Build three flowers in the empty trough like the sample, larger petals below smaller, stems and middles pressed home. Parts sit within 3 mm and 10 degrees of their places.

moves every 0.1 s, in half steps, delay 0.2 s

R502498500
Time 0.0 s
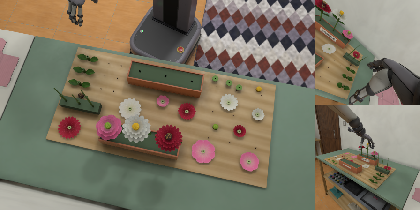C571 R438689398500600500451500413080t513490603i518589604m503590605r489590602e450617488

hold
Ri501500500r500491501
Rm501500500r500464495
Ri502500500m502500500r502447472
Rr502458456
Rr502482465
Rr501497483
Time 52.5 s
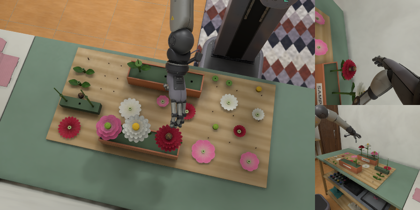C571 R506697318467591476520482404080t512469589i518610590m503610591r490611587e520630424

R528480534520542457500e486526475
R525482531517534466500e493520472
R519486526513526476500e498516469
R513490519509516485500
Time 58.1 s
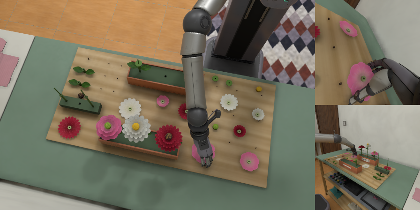C571 R538762295500600500530500405080t512488603i518590604m504591604r489582602e528683386

R506496509500500502500
R506494509
R506486509t500504501i500495502m500495501r500499500
R506474509
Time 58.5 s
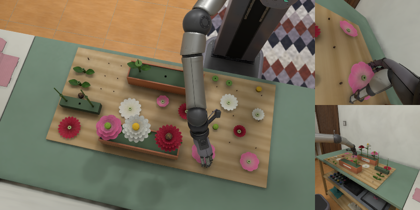C571 R538762295500600500530500405080t512492604i518590604m503592604r489586602e528683386

R506458509m500497501e514508492
R504446511t501506502i499495502m500498501r500499500
R502434511
R502422511500498502500
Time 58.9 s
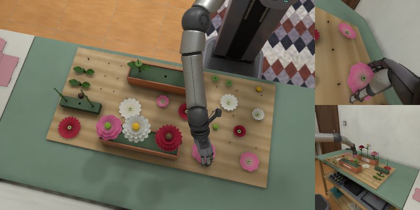C571 R538759295500600500530500405080t512492604i518588605m504588605r489585602e527681387

R500410512
R497398516
R492386521500498502500
R487378526
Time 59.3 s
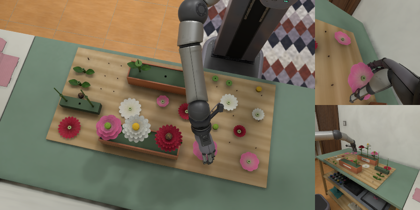C571 R538748295500600500531500405080t513493604i518588605m503587606r489584602e524673389

R481374535500496502500e488468518
R474374542500496500500
R461378554500496500500t499505501m500499500r500499500
R451388564500496500500
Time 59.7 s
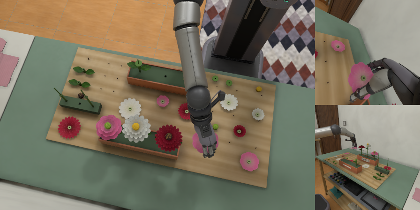C571 R535725299500600500533500405080t513493604i517587605m504587606r489584602e520661395

R440404578500496502500
R432420589500496502500
R423442597500496500500i500496501m500498500r500498500
R417460602500496500500
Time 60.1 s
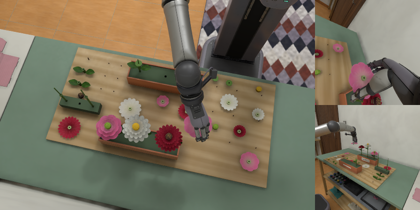C571 R526707309500600499535499406080t512494605i517587605m504587606r489583602e513654407

R415482606502496500500e466532559
R414496608502496500500
R414506610502496500500
R414510610500496500500
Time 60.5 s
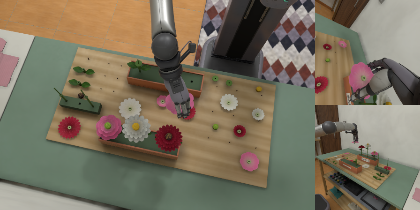C571 R511700326500600499537499407079t512494605i517586605m504586605r489582602e505655424

R414516612502496500500
R414516610502496500500
R416516608502496500500
R421514605
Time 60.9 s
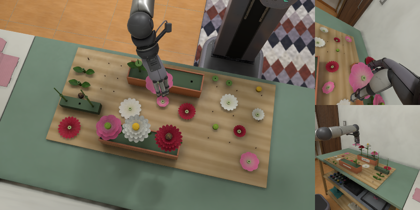C571 R495702343500600499540499408079t512494605i517586605m504586605r489582602e499665440

R429514596500496500500
R442514583t500505501m500499500r500498500
R457518565
R472522552
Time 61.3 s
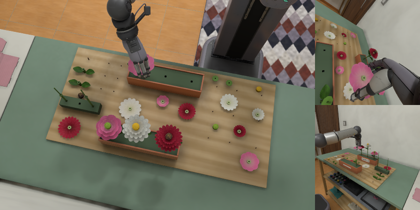C571 R481704360500600498542499409078t512495605i517586605m504586605r489582602e498674451

R486520532
R497516516
R505510505
hold
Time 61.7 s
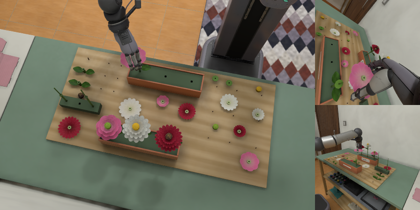C571 R475708367500600499542499409077t512495605i517586605m504585605r489581602e499679455

R507502503
R507502505m500499500
hold
hold
hold
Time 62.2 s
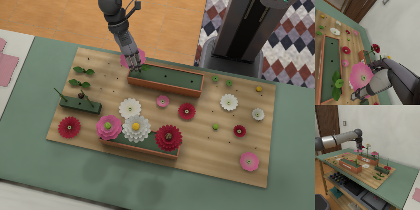C571 R474709367500600499542499409077t512496605i517586605m504585605r489581602e499679455

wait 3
R512506514
R518516526
R522528535
R523540539
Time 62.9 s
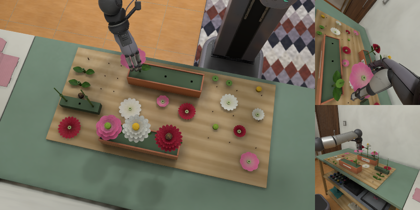C571 R475710367500600499542499409076t512496605i517585605m504585605r489581602e499680455

R520550532m500499500
R516554523
R510542512i500497501
R507528507
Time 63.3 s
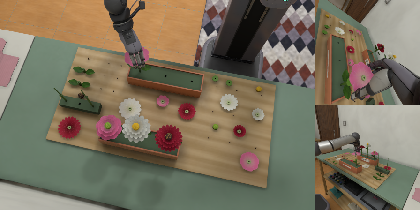C571 R477717373500600499542499409076t512496605i517585605m504585605r489581602e501686461

R505514505
hold
R505502505
R507502505
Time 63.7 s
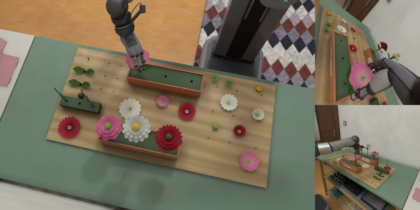C571 R477722373500600499542499409076t512496605i517585606m504585605r489580602e501688462

R509502506
R511502504
R510500502
R508500500
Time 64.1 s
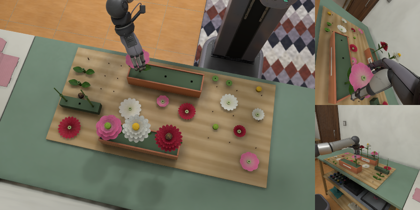C571 R477722373500600499542499409076t512496605i517585606m504584605r489580602e501688463

R506500501
R505500505
hold
R507502505
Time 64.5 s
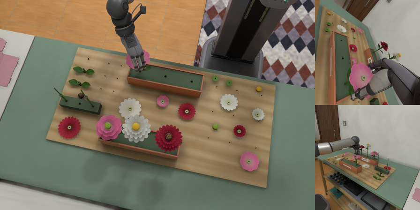C571 R477722373500600499542499409076t512496605i517585606m504584605r489580602e501688462

R507506505
R507508505
R507508505
hold
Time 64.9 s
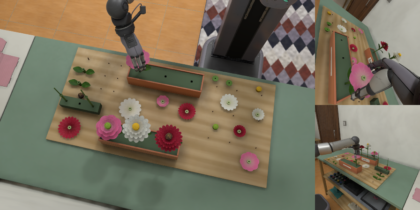C571 R477723373500600499542499409075t512496605i518585606m504584605r489580602e501688463

hold
hold
R507506503
R507516503
R507524505
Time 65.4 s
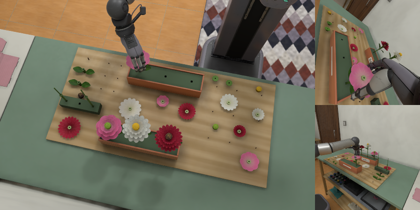C571 R477724373500600499542499409075t512497605i518585606m504584605r489580602e501688463

R507528505t500504500
R507522505
R509514506
R509506504m500499500r500499500
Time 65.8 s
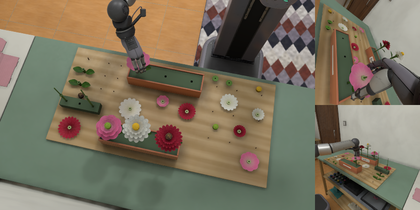C571 R477727373500600499542499409075t512497605i518584606m504584605r489580602e501688463

Rt501504501r500498500
Ri500497500
Rm500499500
hold
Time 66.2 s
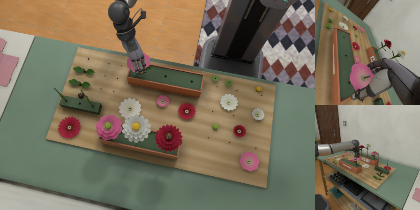C571 R478729373500600499542499409074t512497605i518584606m504584605r489580602e502689463

R507498505
Rt500502500i500499500
Rt500499500i500500501r500501500
Rt500498500i500502500m500502500r500502500
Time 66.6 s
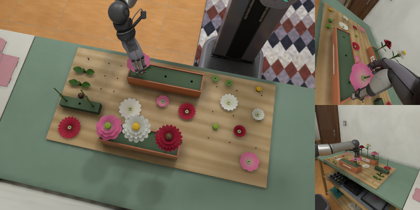C571 R477729373500600499542499409073t513497605i517583605m504583605r489579602e502689463

Rt500497500i500502500m500504500r500503500
Rt500497499i500503499m500505500r500504500
Rt500494498i500508496m500508498r500510499
Rt500489495i500511494m500510496r500516496
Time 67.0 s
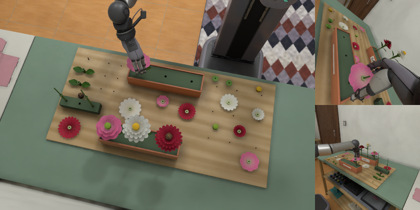C571 R477729373500600499542499409078t512494605i518585606m504585605r489581602e502689463

Ri500509495
Ri500506496
Ri500504497r500502499
hold
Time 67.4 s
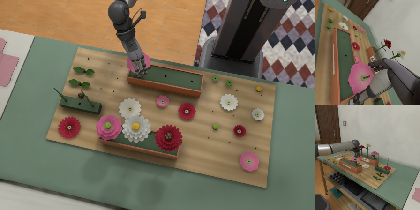C571 R477729373500600499542499409080t512485601i517593603m503596602r489596599e502689463

Rt500499500
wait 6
R507488503
R507468503
R515446497500500500500
R529434485500502500500
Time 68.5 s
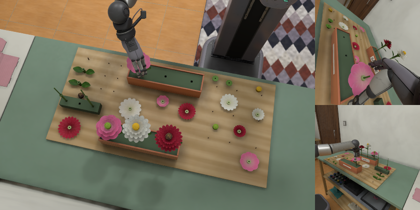C571 R477729373500600499542499409080t512482600i517594602m503597601r489598598e502689463

R551446465500508500500
R578476442500512500500
R598504425500518500500
R607522417500520500500
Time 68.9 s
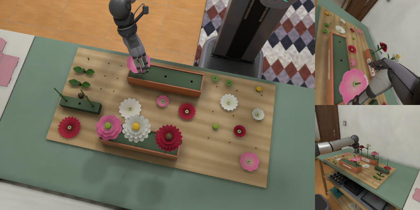C571 R481720370500600499540499408080t512482600i517594602m503597601r489598598e501687462

R610530415500524500500
R610532415500524500500
R612534415500526498500
R610532415500528500500
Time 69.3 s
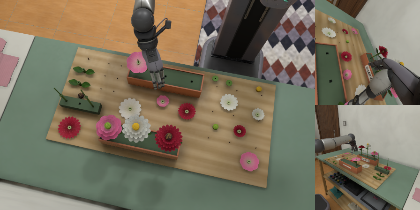C571 R497721356499600500529500404080t512482600i517594602m503597601r489598598e499681456

R610534415500530500500e516416352
R610532415500532500500e530426341
R610534413500532500500e546440332
R610532413498532500500e561458328
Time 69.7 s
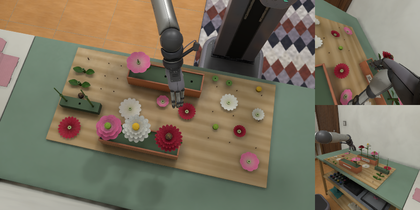C571 R515727341499600501512501401080t512482600i517594602m503597601r489598598e499668440

R608532413498534500500e572476337
R608532415498534500500
R608532415498532500500
R610532415498532500500i500502498
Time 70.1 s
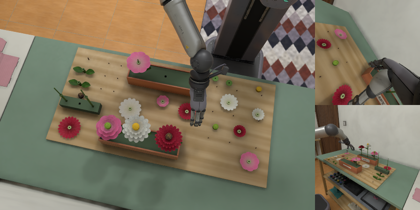C571 R533732325498600501494501400080t512482600i517594602m503597601r489598598e506659416

R610532413498530500500
R610532415498528500500
R610530415498526500500i501503498e633564391
R607530417500524500500i501503498e640578406
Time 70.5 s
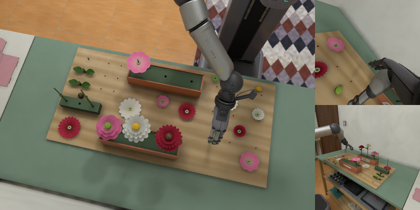C571 R551738310499600501475501403080t512482600i517594602m503597601r489598598e522659394

R604530422500522500500i500503498e647590420
R599532429500518500500i500503498
R581532446498514500500i500503498
R555532468498510500500i500503498
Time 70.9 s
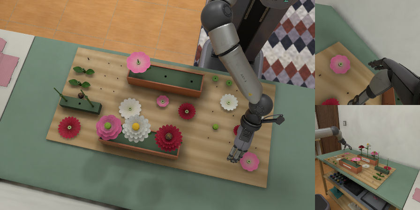C571 R569743294499600502461501408080t512482600i518593602m503597601r489598598e543667379

R529526489i500503498
R512518502i500503498
Ri500503498
Ri500503498
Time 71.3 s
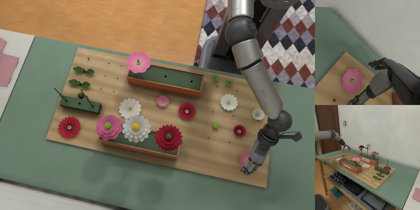C571 R581749285500600502454501411080t512482600i517593603m503597601r489598598e560677374

R500498512i500504498
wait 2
Ri501503498
hold
Ri501502498
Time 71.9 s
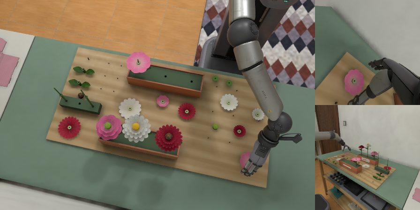C571 R581750285500600501454501411080t512482600i518594602m503597601r489598598e561679374

Rt500502501i501500500m500499501r500490503
Rt500504502i501498501m501496502r500462500
Rt500506503i502497501m502494503r501443479
Rt500506503i501497501m502494503r502451457
Rr501476460
Rm500498501r501494482
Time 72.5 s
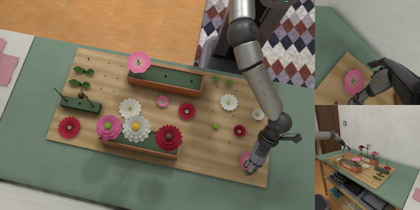C571 R581750285500600501454501411080t512486602i519589604m505592604r491546588e561679374

Rr501499494
Ri501501500m500499500r500500497
R499504514t500503501i501500500m500499500
R499516514t500505501i500499500m500497500r500500497
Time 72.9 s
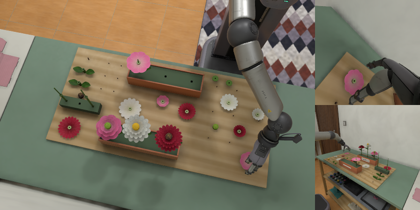C571 R581750285500600501454501411080t512490603i519586605m505590605r491533558e561678374

R499532514500500502500t500502501i500499500m500499500r500500499
R501542516t500505501i500499500m500496500r500501499
R501542516t500499500i500502500m500499500r500500501
R501534518r500500501
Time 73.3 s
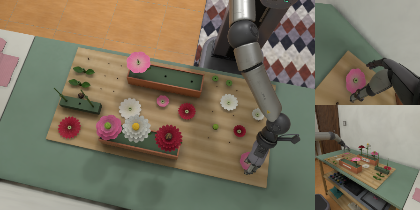C571 R581754284499600501454501411080t512493604i520585605m505588605r491533555e562680374

R499520518
R499510518
hold
hold
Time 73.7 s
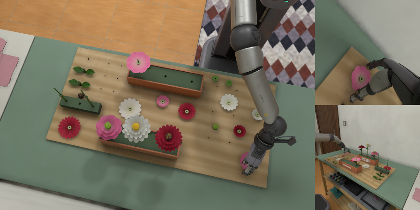C571 R580760284499600501454501411080t512492604i520587605m505586605r491534555e565685374

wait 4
R498494520
hold
hold
hold
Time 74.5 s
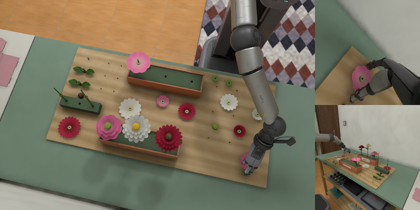C571 R580761284499600501454501411080t512492604i520587605m505586605r491534555e565686374

Rt500501500i500499500m500499500
Rt500506500i500495500m500495500
Ri500495500
Rt500505500i500495500m500495500
Rt500505500i500495500m500495500
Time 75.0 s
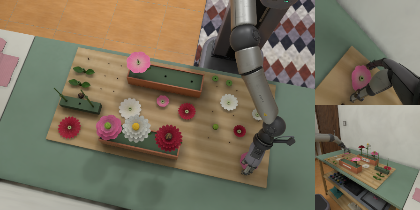C571 R580761285499600501454501411077t512495604i520584605m505585605r491534555e565686374

Rt500506500i500495500m500495500
Rt500503500i500498500m500495500
Rt500503500m500499500
Rt500506501i500498501m500499500r500500498
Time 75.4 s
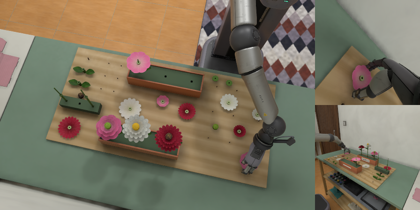C571 R580761285499600501454501411066t512500604i520578605m505579605r491534555e565686374

hold
Ri500496500m500497500r500500497
R501488516
R501478516498500500500
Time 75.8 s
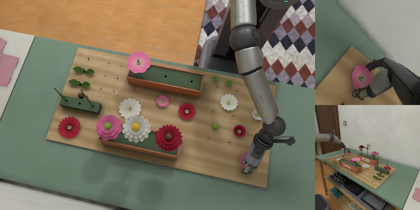C571 R580761285499600501454501411064t512502605i520578606m505578605r491534554e565686374

R501464516i500498500r500501499
R499452518
R494442519498500502500
R490432520e484484501
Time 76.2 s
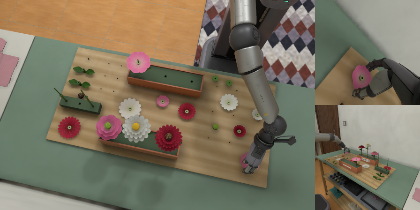C571 R580759285499600501454501411063t512502605i520577605m505577605r491534552e564684374

R481424525
R471420533
R455418544
R442418556
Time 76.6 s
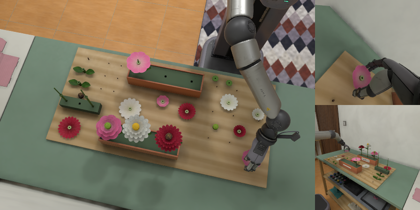C571 R579748286499600500454499411062t512502605i520577605m505577605r491535551e557675375

R428424568
R417432574500500500500e416458545
R409442581e412468555
R405450584e413478561
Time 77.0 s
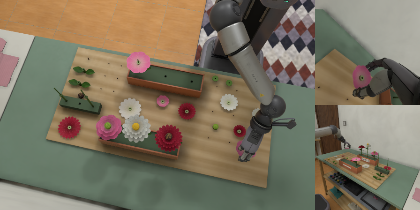C571 R569734294499600500454499411061t512503605i520577605m505577605r491535551e544662380

R402460585500500500500
R400466587
R400472589
R400476589e432508579
